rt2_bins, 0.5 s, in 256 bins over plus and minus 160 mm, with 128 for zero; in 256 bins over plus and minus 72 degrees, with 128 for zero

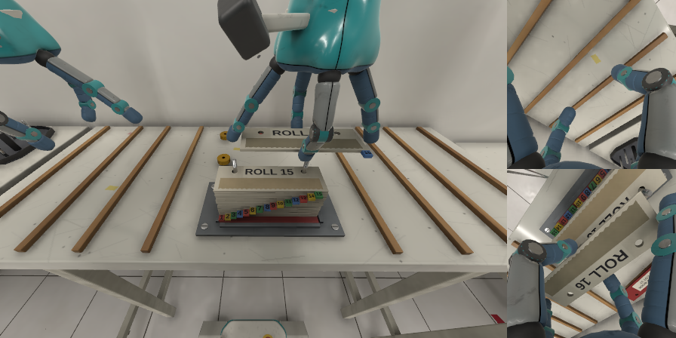R 335 -58 123, 0 0 -100, 100 -2 0, 42, tips 0 -28 123, 82 0 119, 0 27 123, -82 0 119. L 363 248 123, 0 0 -100, -100 0 0, 57, tips 0 35 124, 96 0 109, 0 -35 123, -96 0 109. Base. Head 0 43. Camera 159 0 234, 73 0 -68, 0 -100 0

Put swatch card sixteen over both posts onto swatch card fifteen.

0 93 162 118 128 128 129 201 128 128 128 128 128 128 128 128 128 130 128 129 128 128 128 128 128 128 140 128 128 128 128 128 128 128 128 128 128 128 128 128 128 128 128 128
